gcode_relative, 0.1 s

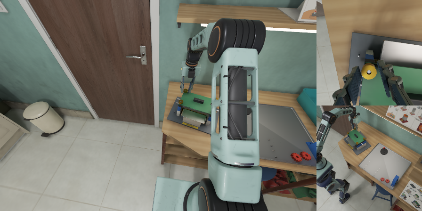R 630 60 158, 0 0 -100, 13 -99 0, 35. Base. Camera -4 146 737, 63 9 -77, 14 -99 0

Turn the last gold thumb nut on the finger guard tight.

G91 G1 X0.0 Y0.0 Z0.0 A0.2 B0.0 C12.1 S35.2
